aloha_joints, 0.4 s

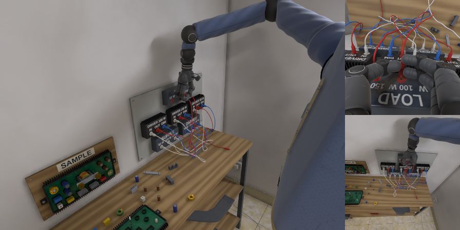R joints 121 48 -125 104 -71 11 53, 791 -377 349, 11 -1 -99, 2 100 -1, 1, tips 0 -14 160, 15 8 161, -15 12 162. Torso joints 829. Base. Camera 113 538 750, 60 -70 -40, -77 -63 -6
[2.116, 0.840, -2.183, 1.807, -1.243, 0.200, 0.928, 0.01, 0.000, -0.014, 0.160, 0.015, 0.008, 0.161, -0.015, 0.012, 0.162, 0.829, 0.000, 0.000, 0.000]

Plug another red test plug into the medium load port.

[2.110, 0.835, -2.182, 1.792, -1.235, 0.191, 0.904, 0.00, 0.000, 0.003, 0.148, 0.015, -0.006, 0.152, -0.015, -0.005, 0.152, 0.829, 0.000, 0.000, 0.000]
